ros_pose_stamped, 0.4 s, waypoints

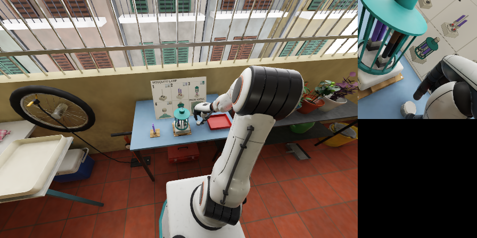R 579 -97 923, 0 0 -100, 87 49 0, 18, tips 21 40 176, 22 94 178, 9 63 92, -14 60 82, -30 59 74. Base. Head -9 49. Camera 19 144 1615, 65 -10 -75, -15 -99 0
pose: {position: {x: 0.5786, y: -0.0967, z: 0.9232}, orientation: {x: 0.507, y: 0.862, z: 0.000, w: 0.002}}
gripper: {position: 0.0177}
thumb: {thumb_x: 0.0211, thumb_y: 0.0396, thumb_z: 0.1763}
index: {index_x: 0.0221, index_y: 0.0937, index_z: 0.1782}
middle: {middle_x: 0.0088, middle_y: 0.0634, middle_z: 0.0920}
ring: {ring_x: -0.0139, ring_y: 0.0602, ring_z: 0.0822}
little: {little_x: -0.0303, little_y: 0.0587, little_z: 0.0744}
base: {forward: 0.0000, left: 0.0000, turn_left: 0.000}
head: {pan: -0.151, tilt: 0.851}

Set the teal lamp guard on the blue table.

pose: {position: {x: 0.5780, y: -0.0953, z: 1.0036}, orientation: {x: 0.505, y: 0.863, z: 0.000, w: 0.002}}
gripper: {position: 0.0356}
thumb: {thumb_x: 0.0210, thumb_y: 0.0267, thumb_z: 0.1763}
index: {index_x: 0.0211, index_y: 0.1062, index_z: 0.1782}
middle: {middle_x: 0.0088, middle_y: 0.0618, middle_z: 0.1029}
ring: {ring_x: -0.0138, ring_y: 0.0583, ring_z: 0.0870}
little: {little_x: -0.0304, little_y: 0.0583, little_z: 0.0799}
base: {forward: -0.0001, left: 0.0001, turn_left: -0.001}
head: {pan: -0.152, tilt: 0.850}
